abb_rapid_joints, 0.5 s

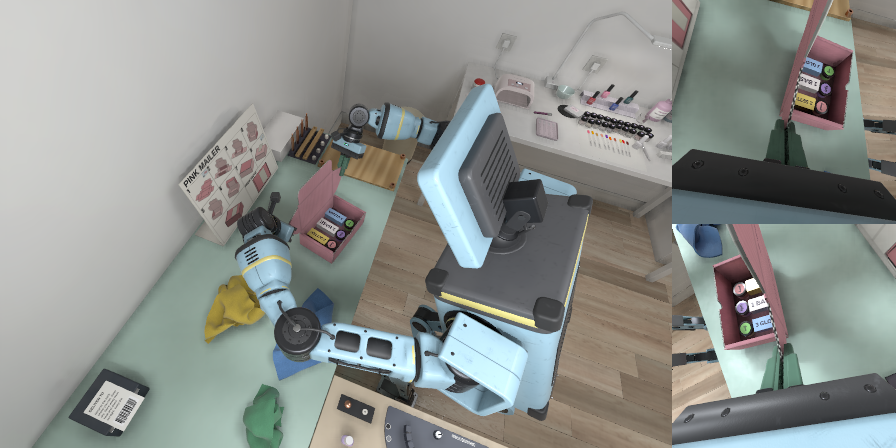R joints 112 33 -78 60 110 -85 -62, 635 -199 155, -6 50 -87, 100 -2 -8, 3. L joints 114 29 -86 67 116 -71 -53, 630 109 151, -2 -58 -82, -99 -7 8, 2. Torso joints 391. Base. Camera 239 543 1037, 26 -50 -82, -83 -56 8
T_ROB_R: MoveAbsJ [111.6,33.4,-78.0,60.5,109.5,-84.7,-61.7], vmax, fine, tool0;
T_ROB_R: g_MoveTo 2.6;
T_ROB_L: MoveAbsJ [113.8,29.5,-86.0,66.5,116.0,-70.8,-52.5], vmax, fine, tool0;
T_ROB_L: g_MoveTo 2.2;
Set_torso [390.9];
Set_base [0.0,0.0,0.0];

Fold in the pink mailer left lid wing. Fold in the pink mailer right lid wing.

T_ROB_R: MoveAbsJ [111.1,37.3,-78.0,68.7,107.5,-80.0,-52.1], vmax, fine, tool0;
T_ROB_R: g_MoveTo 0.0;
T_ROB_L: MoveAbsJ [114.2,32.4,-86.9,73.2,113.0,-66.0,-45.1], vmax, fine, tool0;
T_ROB_L: g_MoveTo 0.1;
Set_base [0.2,0.1,0.0];
